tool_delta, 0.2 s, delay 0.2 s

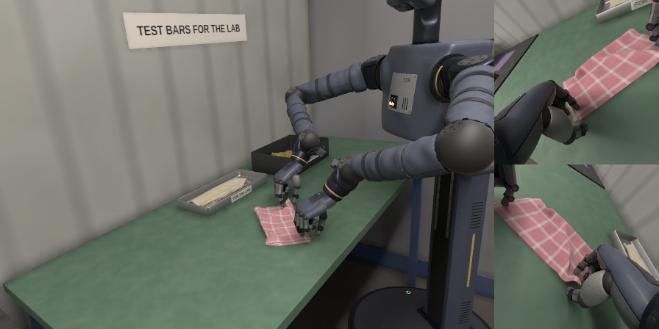R 95 510 1112, 0 100 -9, -91 -3 -41, 14, tips 15 26 124, 15 67 125, 7 44 75, -10 40 66, -21 39 59. L 130 509 895, -4 99 10, 100 3 1, 14, tips 15 -26 124, 16 -67 125, 7 -43 74, -10 -40 66, -22 -39 60. Base. Camera 530, -3 31 95, 100 9 0

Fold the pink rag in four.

R497485501503499500499t500500500i500500500m500500500r500500499l500500500 L496515499497499500501t500501500i500500500m500500500l501499500 B500500500
